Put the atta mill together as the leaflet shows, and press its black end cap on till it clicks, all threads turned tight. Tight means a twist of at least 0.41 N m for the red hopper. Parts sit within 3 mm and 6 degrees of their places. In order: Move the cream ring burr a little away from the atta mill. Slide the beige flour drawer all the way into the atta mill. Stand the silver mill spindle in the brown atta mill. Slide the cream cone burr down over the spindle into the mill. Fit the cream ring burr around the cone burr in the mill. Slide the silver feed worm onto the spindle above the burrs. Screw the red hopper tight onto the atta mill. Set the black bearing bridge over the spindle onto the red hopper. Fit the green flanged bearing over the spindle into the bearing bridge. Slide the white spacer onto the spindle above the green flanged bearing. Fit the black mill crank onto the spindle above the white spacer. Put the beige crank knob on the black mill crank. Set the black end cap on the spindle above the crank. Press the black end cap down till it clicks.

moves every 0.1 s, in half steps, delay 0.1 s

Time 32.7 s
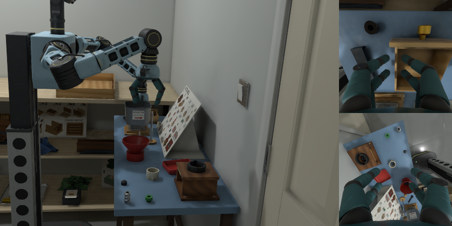C515 R486580576500600500401500516062t519461631i519539631m481538631r481461631e420555553 L467653790500600499599500515019t519517631i519482631m481482631r481518631e403556794

Lt500494500i500505500m500505500r500495500
Lt500494500i500505500m500505500r500495500
Lt500494500i500505500m500505500r500495500
Lt500494500i500505500m500505500r500495500
Lt500500499i500505500m500505500r500495500
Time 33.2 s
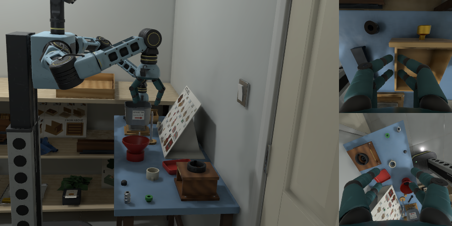C515 R486580576500600500401500516062t519461631i519539631m481538631r481461631e420555553 L467653790500600499599500515004t519509632i519489631m481489631r481511631e403556794

Li500501500m500501500r500495500
Lt500499499m500501500r500499500
L498500501t500486495i500516492m500516492r500485492
Lt500477488i500531480m500531480r500470480
Lt500472482i500539470m500539469r500462470
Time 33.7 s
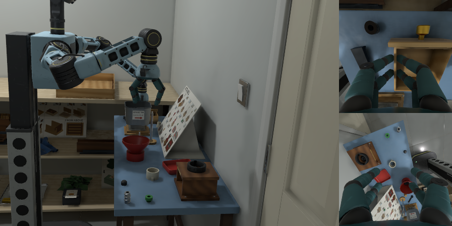C515 R486580576500600500401500516062t519461631i519539631m481538631r481461631e420555553 L467653790500600499599500515000t519507631i519491631m481491631r481507631e403556794

Li500539469
Li500539470
hold
Lr500464472
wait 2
L497472500
L495446496
L483426478
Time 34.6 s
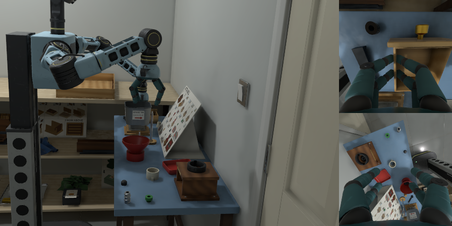C515 R486580576500600500401500516062t519461631i519539631m481538631r481461631e420555553 L467649790500600499599500515000t519506630i519491631m481492630r481506630e401555794

L469430459
L467482460
L475540471
L486568485500500500500
L495560494
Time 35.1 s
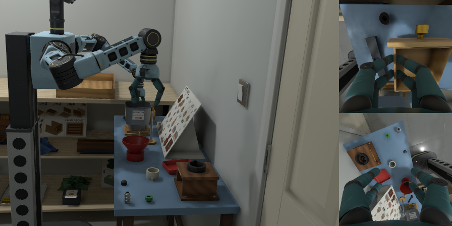C515 R486580576500600500401500516062t519461631i519539631m481538631r481461631e420555553 L462648783500600500599500515000t519506630i519491631m481492630r481506630e398554796

L496534498
L496514498
hold
hold
hold
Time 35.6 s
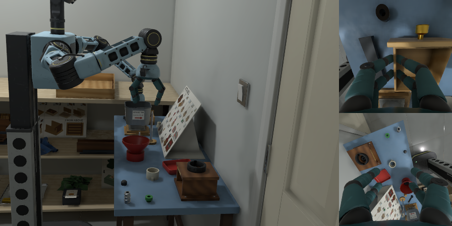C515 R486579576500600500401500516062t519461631i519539631m481538631r481461631e420555553 L462653783500600500599500515000t519506630i519491631m481492630r481506630e399556795

Lt500480488i500531479m500530480r500471481
Lt500493497i500512495m500511495r500489495
Lt500501500i500499500m500499500r500501500
Lt500503500i500497500m500497500r500503500
Lt500505500i500495500m500496500r500505500
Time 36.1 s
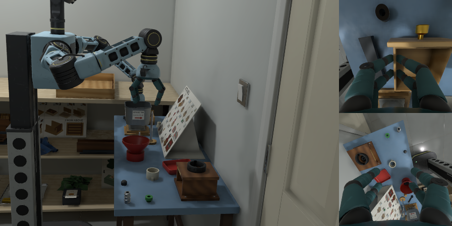C515 R486580576500600500401500516062t519461631i519539631m481538631r481461631e420555553 L462653783500600500599500515003t519508631i519489631m481490631r481509631e399556795

Lt500518500i500483500m500483500r500517500
Lt500517500i500485500r500517500
Lt500512500i500490500m500489500r500512500
hold
hold
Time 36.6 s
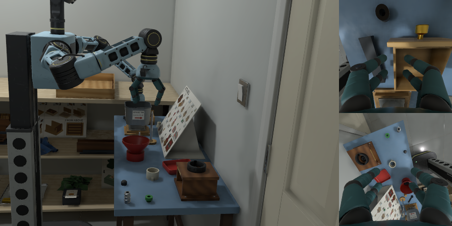C515 R486580576500600500401500516062t519461631i519539631m481538631r481461631e420555553 L462653783500600500599500515035t519526631i519474631m481474631r481525631e399556795

L498496501
L498484501500502500500
L498472501500508500500
L497464500500526497500
L498466501500546493500
L504470509500564490500
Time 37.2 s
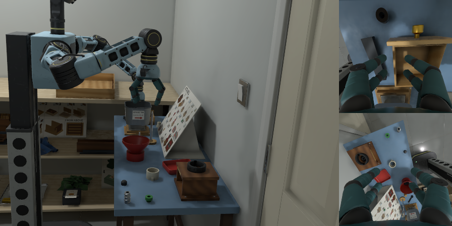C515 R486580576500600500401500516062t519461631i519539631m481538631r481461631e420555553 L462648783501600500600499506036t519526631i519474631m481474631r481526631e396554797

L509474518497574490500
L514480525497578490500
L516484528496578491500
L519488531496580491500
L519488531494580489500
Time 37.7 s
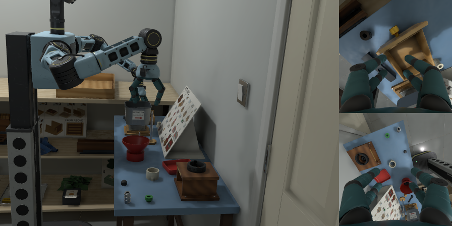C515 R486580576500600500401500516062t519461631i519539631m481538631r481461631e420555553 L465644787507600495587491452036t519526631i519474631m481474631r481526631e393554798

L519490531493580490500
L519490531491578492500
L519492531492578493500
L519492528491574494500
L517492525492564496500
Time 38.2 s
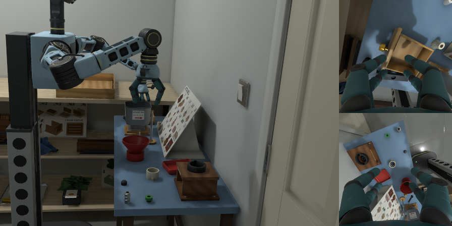C515 R486580576500600500401500516062t519461631i519539631m481538631r481461631e420555553 L470642794507599485544483412036t519526631i519474631m481474631r481526631e397556796

L513494520493552498500
L507496512496532498500
hold
hold
hold
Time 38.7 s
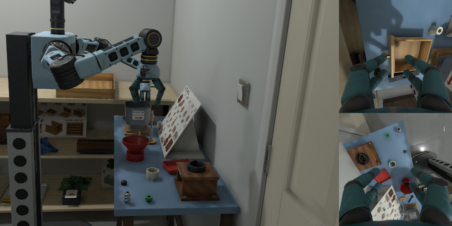C515 R486580576500600500401500516062t519461631i519539631m481538631r481461631e420555553 L472641798503598479517479404036t519526631i519474631m481474631r481526631e401557794

hold
L497514500502500499500
L497530500e512506493
L497542500
L497544500
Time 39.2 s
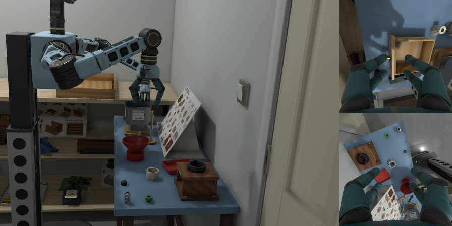C515 R486580576500600500401500516062t519461631i519539631m481538631r481461631e420555553 L472645798504598479517479404036t519526631i519474631m481474631r481526631e402558794

L497538500
L497528500
hold
hold
hold
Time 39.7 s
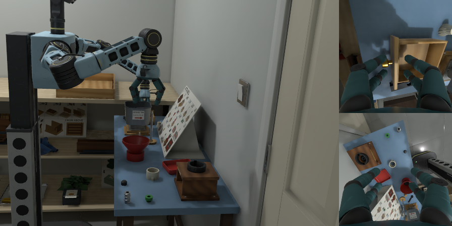C515 R486580576500600500401500516062t519461631i519539631m481538631r481461631e419555553 L472651798504598480516479404036t519526631i519474631m481474631r481526631e404561792

hold
Lt500496500i500506500m500505500r500495500
hold
Lt500496500i500506500m500505500r500495500
Lt500496500i500506500m500505500r500495500
Lt500496500i500506500m500505500r500495500
Lt500496500i500506500m500505500r500495500
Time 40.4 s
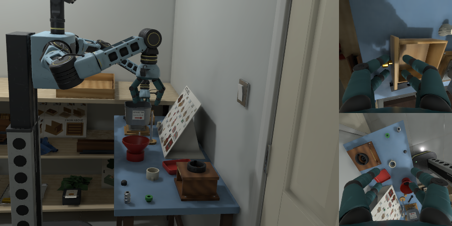C515 R486580576500600500401500516062t519461631i519539631m481538631r481461631e420555553 L472651798504598480516479404022t519520631i519482631m481481631r481519631e404561793

Lt500496500i500506500m500505500r500495500
Lt500496500i500506500m500505500r500495500
Lt500496500i500506500m500505500r500495500
Lt500496501i500501500m500505500r500501500
Lt500501500m500505500r500501500
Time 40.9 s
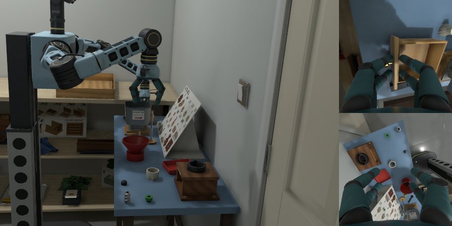C515 R486580576500600500401500516062t519461631i519539631m481538631r481461631e420555553 L472651798504598480517479404011t519515631i519488632m481488631r481515632e404561793

Lt500495498i500512495m500509496r500489496
Lt500483492i500528485m500524487r500473487
L499500498t500474485i500538473m500535475r500461474
Lt500472484i500539470m500537472r500459471
Lt500473484
hold
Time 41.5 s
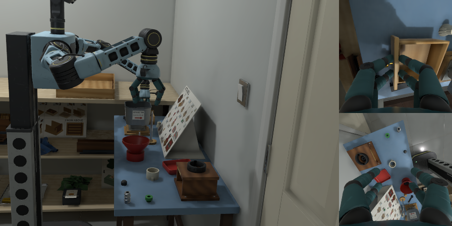C515 R486580576500600500401500516062t519461631i519539631m481538631r481461631e420555553 L472651798504598480516479404006t519513630i519491631m481490630r481513631e404561792

hold
L497474500t500474485
L497446500
L497412500
L497388500
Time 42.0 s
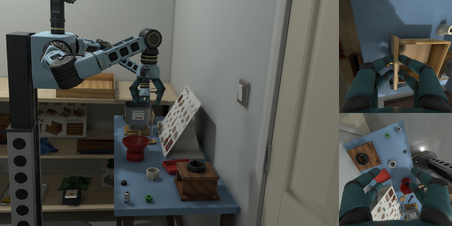C515 R486580576500600500401500516062t519461631i519539631m481538631r481461631e419555553 L472646798504598480516480404006t519513630i519491631m481490631r481513631e401557794

L499372498
L500366497
L499366486
L498370471e481460505
L497382447500496500500
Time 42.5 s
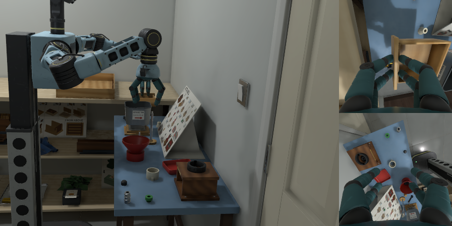C515 R486580576500600500401500516062t519461631i519539631m481538631r481461631e420555553 L472618796504598480516480403006t519513630i519491631m481490631r481513631e394549797

L497398420500490500500
L497422397500476500500
L497446380498464501500
L497468370500456503500
L496480365501454502500
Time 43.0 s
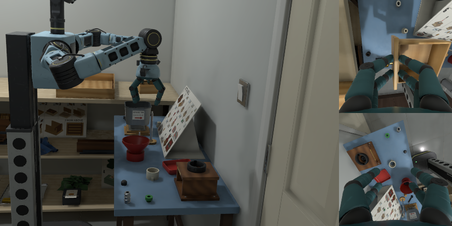C515 R486580576500600500401500516062t519461631i519539631m481538631r481461631e420555553 L472600777507598482531481407006t519513630i519491631m481490631r481513631e392544798

L496492365500454500500e530480487
L496498365500452500500
L496500362498452501500
L496502362498452501500
L496502362498454501500
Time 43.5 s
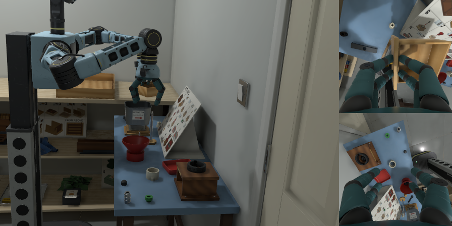C515 R486580576500600500401500516062t519461631i519539631m481538631r481461631e420555553 L472599748512598487562482424006t519513630i519491631m481490631r481513631e401540794

L494502364500454500500
L494502364500452500500e579472442
L494502364497452500500e583470427
L496502365497454500500
L496502365498454501500
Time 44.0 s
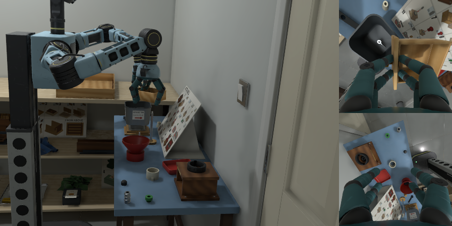C515 R486580576500600500401500516062t519461631i519539631m481538631r481461631e420555553 L472600718515599493585483450006t519513630i519491631m481490631r481513631e419534780

L496502365500454500500
L496502365500452500500
L496506365497452500500
L495510368497456500500
L497520370497468500500e543502372
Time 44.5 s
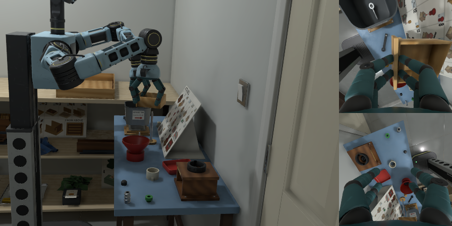C515 R486580576500600500401500516062t519461631i519539631m481538631r481461631e420555553 L472601688516599499597484484006t519513630i519491631m481490631r481513631e434531755

L496532375499480498500e534514376
L495558398
L496580428
L497586462
L498576487
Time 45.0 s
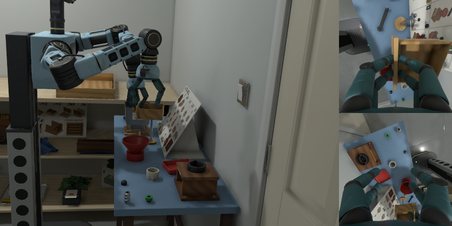C515 R486580576500600500401500516062t519461631i519539631m481538631r481461631e420555553 L472613665516599501599484496006t519513630i519491631m481490631r481513631e440538735

L497550500
hold
L497506502
hold
hold
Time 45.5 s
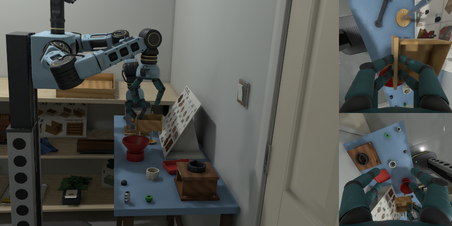C515 R486580576500600500401500516062t519461631i519539631m481538631r481461631e420555553 L472621664516599500599484496006t519513630i519491631m481490631r481513631e441541734

hold
hold
hold
L498498504
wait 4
B500497501
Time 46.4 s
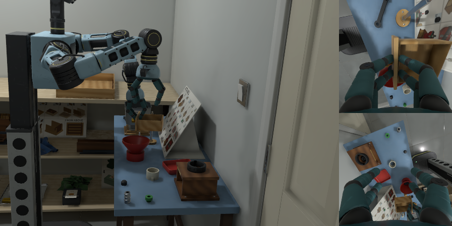C515 R486580576500600500401500516062t519461631i519539631m481538631r481461631e420555553 L472621665516599500599484495006t519513630i519491631m481490631r481513631e441541734

B499491502
B498485504
B498479505
B497473506
B497467508
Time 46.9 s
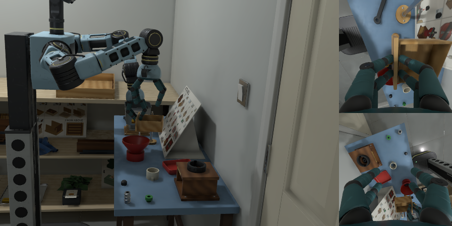C515 R488579570500600500401500515062t519461631i519539631m481538631r481461631e422555545 L472621659516599500599484497006t519513630i519491631m481490631r481513631e440541726

B496462509
B496457510
B496453511
Li500539471m500537471 B495449513
B495446513
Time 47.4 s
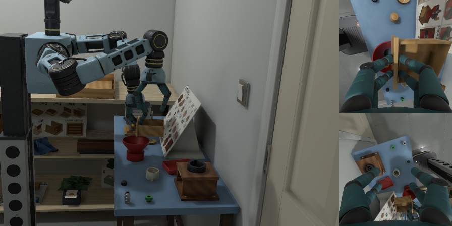C515 R493580552500600500401500511062t519461631i519539631m481538631r481461631e428555523 L474621640516599501599484500006t519513630i519491631m481490631r481513631e440541705

B495444514
B495442514
B494441514
B494440514
B494440515
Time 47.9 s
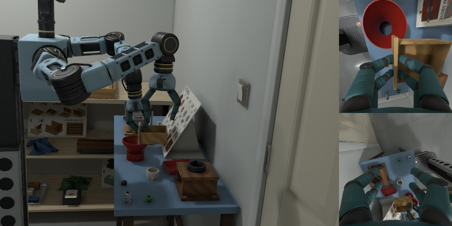C515 R501580528500600500400500506062t519461631i519539631m481538631r481461631e439555495 L478621615516599502599484506006t519513630i519491631m481490631r481513631e440541677

B495441515
B495442514
B495444513
B495447513
B495451512
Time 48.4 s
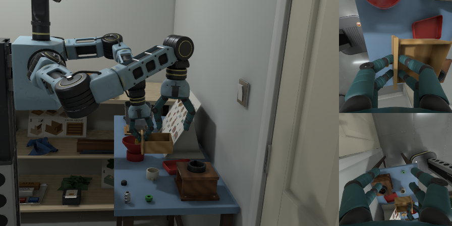C515 R511580504500600500400500500062t519461631i519539631m481538631r481461631e450555469 L483621589516599503598484511006t519513630i519491631m481490631r481513631e442541651

B496455511
B496459510
B497464509
B497469507
B497474506
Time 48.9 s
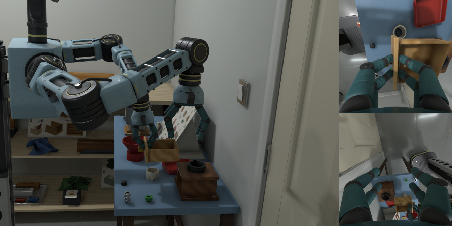C515 R519580487500600500400500497062t519461631i519539631m481538631r481461631e459555451 L488621571516599503598484515006t519513630i519491631m481490631r481513631e444541632

B498480505
B499487503
B499493501
hold
hold
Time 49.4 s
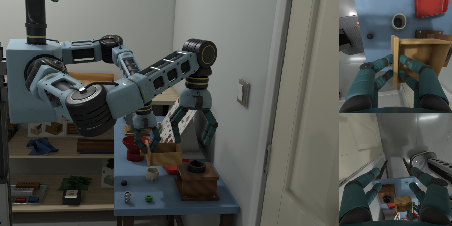C515 R522580481500600500400500495062t519461631i519539631m481538631r481461631e462555445 L490621565516599504597484516006t519513630i519491631m481490631r481513631e445541626

hold
hold
hold
L502516489
L502530483
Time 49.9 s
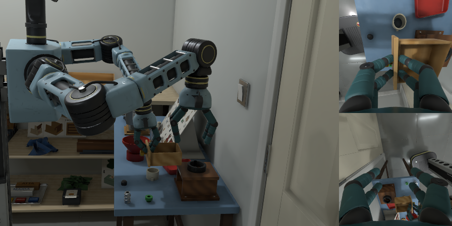C515 R522580481500600500400500495062t519461631i519539631m481538631r481461631e461555445 L490621565516599504597484516006t519513630i519491631m481490631r481513631e445542626

L501530484
hold
hold
hold
hold
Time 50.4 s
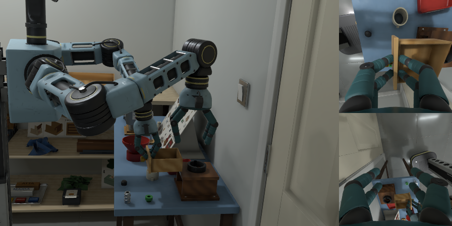C515 R522580481500600500400500495062t519461631i519539631m481538631r481461631e461555445 L490626562516599504597484516006t519513630i519491631m481490631r481513631e446544623

L497522502497500502500
L497546502498500507500
L495572504496498511500
L494580505497500512500
L494576505496500511500
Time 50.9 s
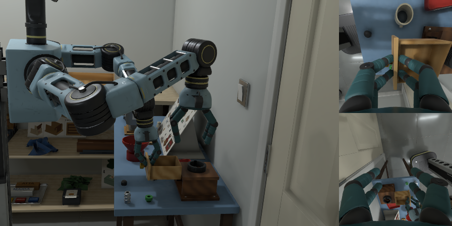C515 R522580481500600500400500495062t519461631i519539631m481538631r481461631e461555445 L490637563510600502598490517006t519513630i519491631m481490631r481513631e446552622

L495560504498500507500
L504536505498500504500
L514516505
L525504506
L532502506
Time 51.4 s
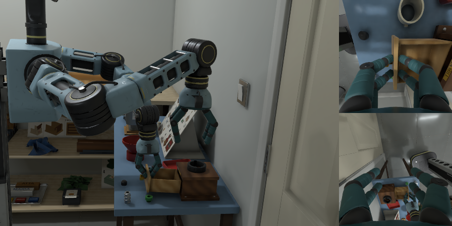C515 R522580481500600500400500495062t519461631i519539631m481538631r481461631e461555445 L492645564506600500599495516006t519513630i519491631m481490631r481513631e446558619

L540502507
L546502508
L547504509499500496500t500475486m500537470
L547506509501500492500
L542508509501500492500
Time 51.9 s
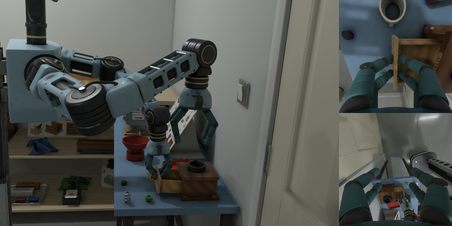C515 R522580481500600500400500495062t519461631i519539631m481538631r481461631e461555445 L503646565507600500598493516006t519513630i519491631m481490631r481513631e446562614

L535508506503500490500
L528508507501500492500
L521508504501500492500
L512504503
hold
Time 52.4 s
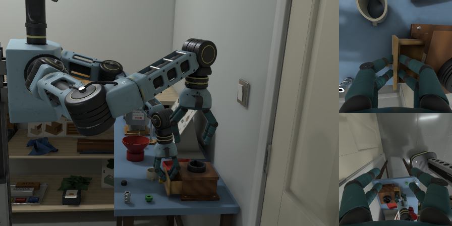C515 R522580481500600500400500495062t519461631i519539631m481538631r481461631e461555445 L509648566512599501598488516006t519513630i519490631m481490631r481512631e446565610

hold
hold
L498498501
hold
hold
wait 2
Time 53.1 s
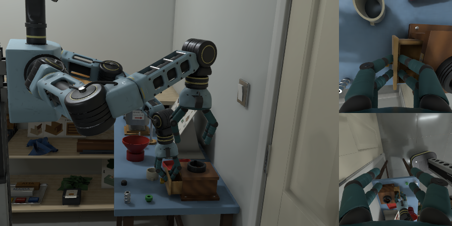C515 R522580481500600500400500495062t519461631i519539631m481538631r481461631e461555445 L510648566513599501598487516006t519513630i519490631m481490631r481512631e446565609

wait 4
Lt500481490i500531480m500531479r500468480
L497500502t500493497i500511495m500512494r500488495
L497502502t500501500i500499500m500499500r500501500
Lt500503500i500497500m500497500r500503500
Lt500505500i500496500m500496500r500505500
Lt500508501i500490499m500491500r500507500
Lt500506501
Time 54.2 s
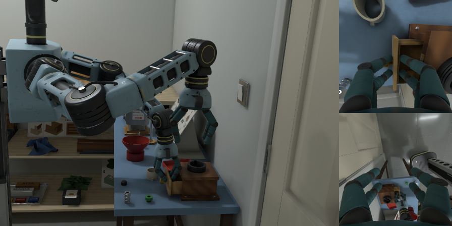C515 R522580481500600500400500495062t519461631i519539631m481538631r481461631e461555445 L510649566513599502598487516018t519519630i519484631m481484631r481518631e446565609

Lt500502501i500494500m500495500
L497496502t500501501i500498500
L496484501r500502500
L494470499500498500500
L489462498497486500500
